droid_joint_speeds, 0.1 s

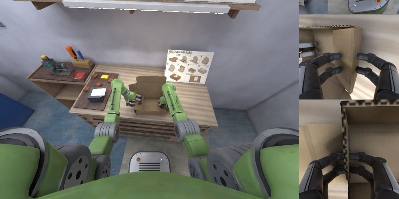R joints -8 -1 57 30 33 -104 -49, 525 -122 -2, 2 1 -100, -1 100 1, 0, tips 19 -9 128, 18 5 128, -18 6 129, -18 -8 129. L joints 2 -1 51 47 67 -120 -47, 520 109 58, 0 -45 -90, -1 90 -45, 32, tips 19 24 132, 18 -24 131, -18 -24 130, -18 24 131. Torso joints 737. Base. Head 0 57. Camera 77 12 776, 56 -1 -83, 0 -100 1

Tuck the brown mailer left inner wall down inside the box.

[-0.01, 0.01, -0.01, -0.01, 0.00, 0.00, 0.00, 1.00, 0.000, 0.000, 0.000, 0.000, 0.000, 0.000, 0.000, 0.000, 0.000, 0.000, 0.000, 0.000, -0.55, 0.09, -0.15, 0.04, -1.10, 0.10, 0.31, 0.76, 0.000, 0.000, 0.000, 0.000, 0.000, 0.000, 0.000, 0.000, 0.000, 0.000, 0.000, 0.000, 0.000, 0.000, 0.000, 0.00, 0.00, 0.00]
